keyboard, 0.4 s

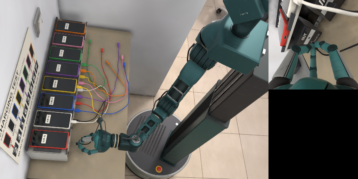R -48 1159 336, -82 57 3, 57 82 -1, 3, tips 0 -3 149, 11 6 153, -11 7 153. Base. Camera 1228, 15 87 47, 99 -17 0

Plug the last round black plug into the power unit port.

> a2 x3
